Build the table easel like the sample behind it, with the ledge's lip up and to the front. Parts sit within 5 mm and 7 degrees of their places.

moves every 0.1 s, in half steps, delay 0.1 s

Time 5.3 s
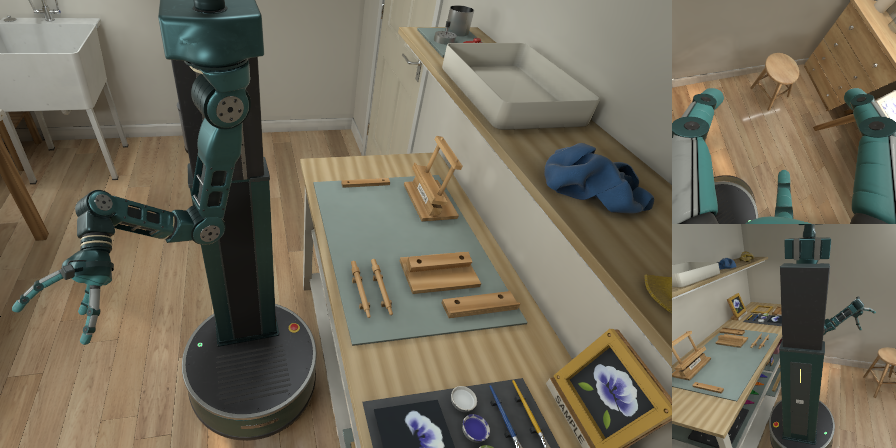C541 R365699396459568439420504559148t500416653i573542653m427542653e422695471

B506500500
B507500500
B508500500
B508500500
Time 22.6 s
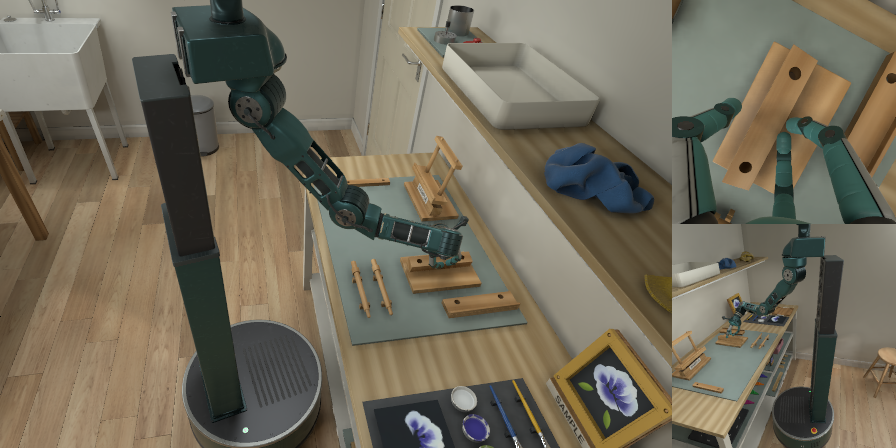C541 R594736488531592526518521404040t500437652i509505653m491505653e516675471

Ri499499500
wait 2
R501506496
R501512492498500502500
R501516494
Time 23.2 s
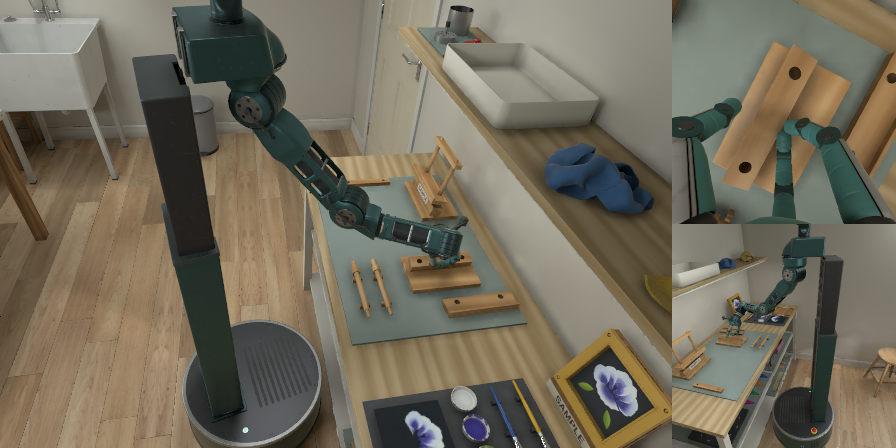C541 R594737488531592526518521404037t500437652i508505653m492504652e516675471

R502520498
R500524502
R499522504
R499516506
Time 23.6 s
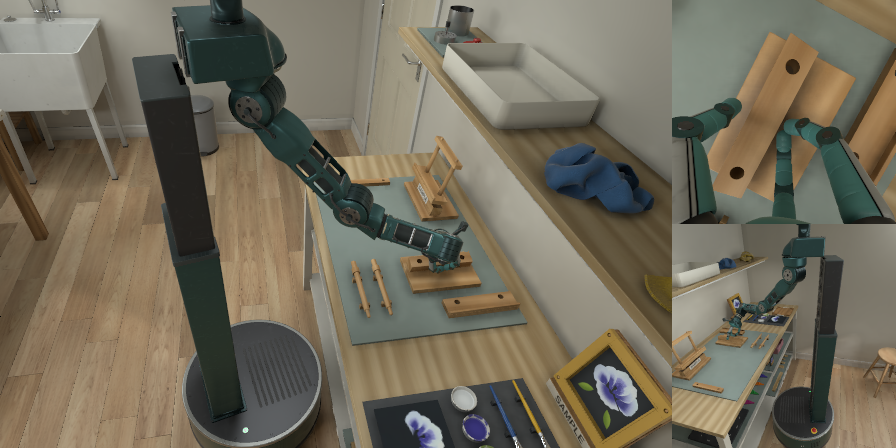C541 R594741487530592525518520404037t500437652i508505653m492504652e519672470

R499510506
hold
R498502500
hold
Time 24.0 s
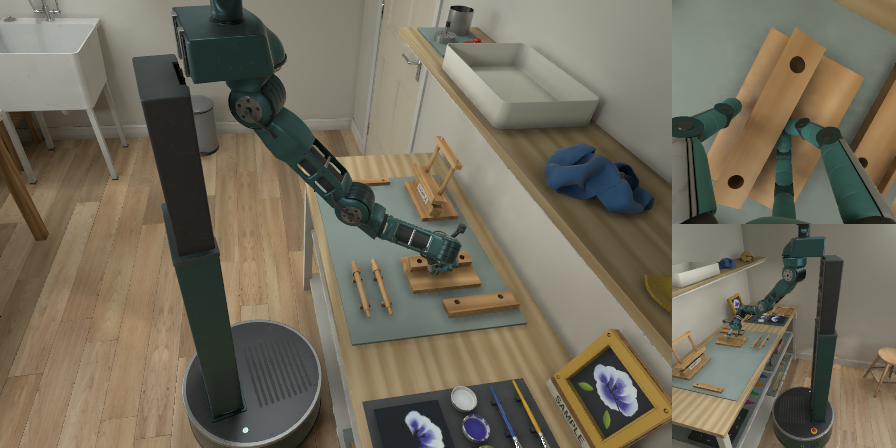C541 R594744488530592525518520404037t500437652i508504653m492504652e519672471

hold
Rt500506500i497498500m502499500
Rt500509500i496498500m504498500
R500502502
Rt500506500i497498499
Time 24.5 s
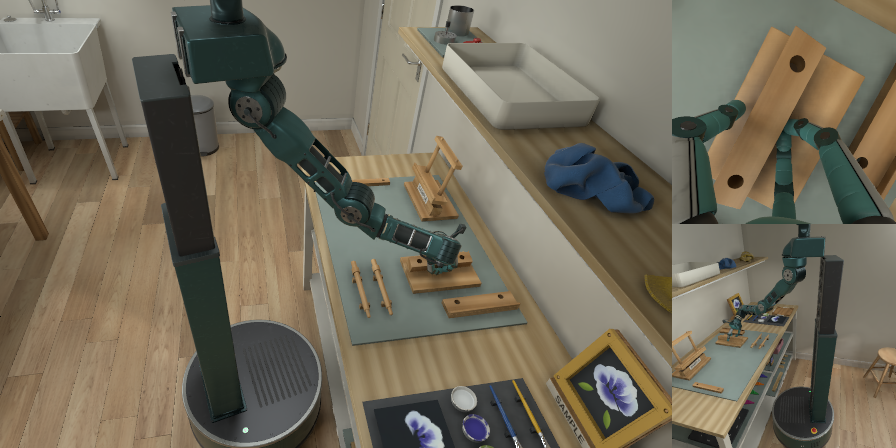C541 R594744488530592525518520404033t500442652i507504654m493504653e519672470

Rt500505500
Rt500505500
Rt500505500
Rt500505500
Ri491495495m508495496
